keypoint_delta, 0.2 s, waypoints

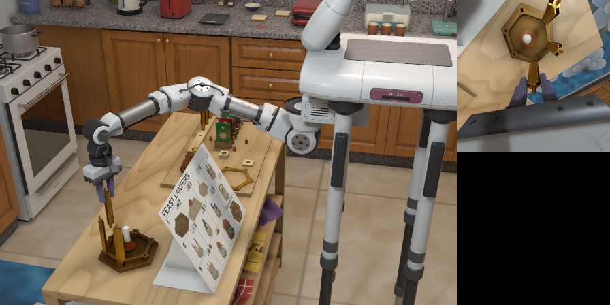R -395 988 1491, 0 100 0, -62 0 -78, 26. Base. Camera 1181, -1 49 87, 100 2 0

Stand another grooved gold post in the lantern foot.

R500517501484501478516500518 B500500500
